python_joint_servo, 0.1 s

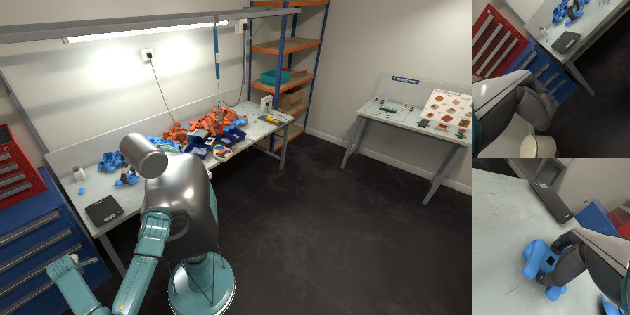R joints 36 62 -23 55 103 -73 -84, 467 -532 22, 0 0 -100, 59 80 0, 55, tips 15 12 124, 21 81 125, 4 83 125. L joints 38 60 -24 127 75 -74 -5, 432 231 167, 0 0 -100, -62 79 0, 0, tips 21 -44 80, 17 -47 124, 6 -43 75. Torso joints 252. Base. Camera -168 784 1110, -9 -80 -59, -99 11 -1
right.servo_j([0.631, 1.083, -0.408, 0.959, 1.804, -1.275, -1.458])
right.gripper.move(0.055)
right.move_thumb(0.015, 0.012, 0.124)
right.move_index(0.021, 0.081, 0.125)
right.move_middle(0.004, 0.083, 0.125)
left.servo_j([0.662, 1.054, -0.423, 2.219, 1.317, -1.289, -0.084])
left.gripper.move(0.000)
left.move_thumb(0.021, -0.044, 0.080)
left.move_index(0.017, -0.047, 0.124)
left.move_middle(0.006, -0.043, 0.075)
torso.move(0.252)
base.move(0.000, 0.000, 0.000)

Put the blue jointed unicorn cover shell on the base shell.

right.servo_j([0.632, 1.174, -0.412, 1.074, 1.851, -1.295, -1.368])
right.gripper.move(0.040)
right.move_thumb(0.018, 0.045, 0.116)
right.move_index(0.020, 0.058, 0.121)
right.move_middle(0.004, 0.071, 0.122)
left.servo_j([0.661, 1.054, -0.424, 2.218, 1.316, -1.288, -0.084])
left.move_index(0.017, -0.048, 0.125)
left.move_middle(0.006, -0.043, 0.074)
